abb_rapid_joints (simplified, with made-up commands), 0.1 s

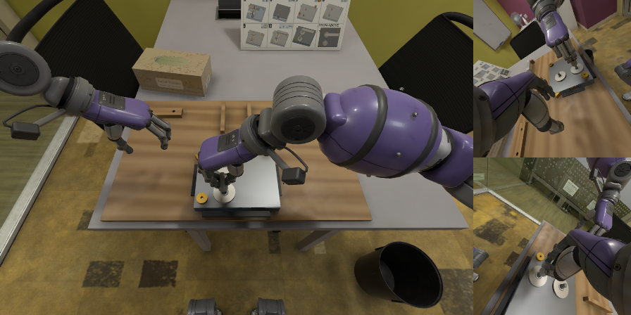R joints 84 36 -71 124 69 -63 -8, 362 32 852, 0 4 -100, 5 100 4, 5, tips 15 35 124, 24 54 126, 6 56 125, -10 43 56. L joints 132 69 -120 114 114 -42 -46, 438 200 870, 0 0 -100, -26 97 0, 59, tips 15 -10 125, 24 -84 125, 7 -84 125, -10 -40 66. Torso joints 382. Base. Head 0 58. Camera 170 0 1247, 53 0 -85, 0 -100 0
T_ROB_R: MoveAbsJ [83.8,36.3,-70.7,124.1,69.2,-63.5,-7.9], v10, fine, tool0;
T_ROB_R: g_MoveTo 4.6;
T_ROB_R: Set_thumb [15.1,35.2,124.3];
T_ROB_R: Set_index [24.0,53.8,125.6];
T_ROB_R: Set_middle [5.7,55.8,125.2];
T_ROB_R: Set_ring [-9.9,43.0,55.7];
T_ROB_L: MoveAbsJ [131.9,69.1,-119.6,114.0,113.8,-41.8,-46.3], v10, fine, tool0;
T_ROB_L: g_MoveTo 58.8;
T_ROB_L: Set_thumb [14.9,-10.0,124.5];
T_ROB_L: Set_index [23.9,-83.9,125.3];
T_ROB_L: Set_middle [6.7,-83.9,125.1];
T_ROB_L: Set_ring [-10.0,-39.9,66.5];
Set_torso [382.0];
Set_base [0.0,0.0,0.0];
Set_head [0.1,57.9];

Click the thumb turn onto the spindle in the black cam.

T_ROB_R: g_MoveTo 0.0;
T_ROB_R: Set_thumb [18.2,58.9,114.7];
T_ROB_R: Set_index [21.0,39.8,119.6];
T_ROB_R: Set_middle [5.4,46.7,119.8];
T_ROB_L: g_MoveTo 59.0;
T_ROB_L: Set_thumb [15.0,-9.2,124.5];
T_ROB_L: Set_index [24.0,-84.0,125.3];
T_ROB_L: Set_middle [6.7,-84.0,125.1];
T_ROB_L: Set_ring [-10.0,-39.9,66.6];
Set_base [0.0,-0.1,0.0];
